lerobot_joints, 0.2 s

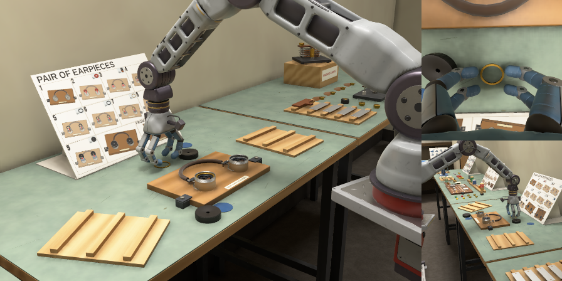R joints 69 56 77 0 47 -88, 518 -629 833, 0 0 -100, 94 33 -1, 41, tips 18 -28 131, 18 29 131, -18 29 130, -18 -29 130. Torso joints 428. Camera 1047 502 1336, -49 -80 -34, -85 53 -2
{"j1.pos": 68.7, "j2.pos": 55.8, "j3.pos": 77.4, "j4.pos": -0.4, "j5.pos": 46.7, "j6.pos": -87.7, "grip.pos": 33, "thumb_x.pos": 18.1, "thumb_y.pos": -28.3, "thumb_z.pos": 130.7, "index_x.pos": 18.4, "index_y.pos": 28.7, "index_z.pos": 130.7, "middle_x.pos": -18.4, "middle_y.pos": 28.7, "middle_z.pos": 130.3, "ring_x.pos": -18.4, "ring_y.pos": -28.7, "ring_z.pos": 130.5, "t1.pos": 427.7}

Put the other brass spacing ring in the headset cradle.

{"j1.pos": 68.7, "j2.pos": 56.2, "j3.pos": 77.3, "j4.pos": -0.4, "j5.pos": 46.4, "j6.pos": -87.8, "grip.pos": 33, "thumb_x.pos": 18.1, "thumb_y.pos": -28.1, "thumb_z.pos": 130.7, "index_x.pos": 18.4, "index_y.pos": 28.4, "index_z.pos": 130.1, "middle_x.pos": -18.4, "middle_y.pos": 28.8, "middle_z.pos": 130.2, "ring_x.pos": -18.4, "ring_y.pos": -29.1, "ring_z.pos": 130.4, "t1.pos": 427.7}
